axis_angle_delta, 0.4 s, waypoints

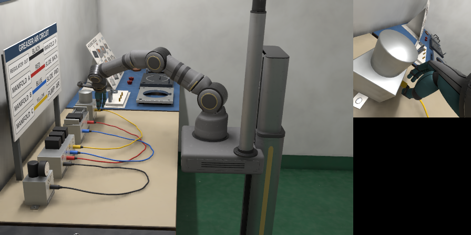R 561 -301 884, 8 -1 -100, -16 -99 0, 26, tips 13 20 105, 20 58 105, 5 59 105. Base. Camera 195 1597 1558, 0 -94 -35, -100 -1 3

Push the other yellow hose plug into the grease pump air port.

position: -7.5 0.0 5.4; rotation: 0.47 0.64 -0.61 0.1; gripper: 2.6; thumb: 0.0 0.0 0.0; index: 0.0 0.0 0.0; middle: 0.0 0.0 0.0
base: 0.0 0.0 0.0
